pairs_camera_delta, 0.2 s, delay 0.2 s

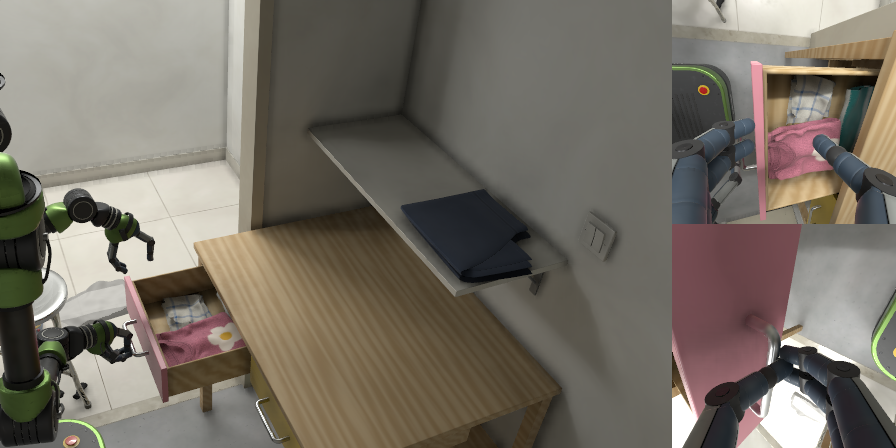R -561 338 1922, 34 43 83, -62 77 -14, 0, tips 0 0 141, 12 4 146, -12 4 146. L -551 103 1976, 17 79 59, 90 -36 22, 57, tips 0 38 146, 12 -37 147, -12 -37 147. Base. Camera 2104, 10 -81 -58

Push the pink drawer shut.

R: position x=+38 y=-10 z=+19 rotation rx=+2.5 ry=+3.5 rz=-1.2 thumb thumb_x=+0 thumb_y=+2 thumb_z=-2 index index_x=+0 index_y=-6 index_z=-3 middle middle_x=+0 middle_y=-6 middle_z=-3 | L: grip=+1 thumb thumb_x=+0 thumb_y=+0 thumb_z=+0 index index_x=+0 index_y=+0 index_z=+0 middle middle_x=+0 middle_y=+0 middle_z=+0 | base forward=+0 left=+0 turn_left=+0.0
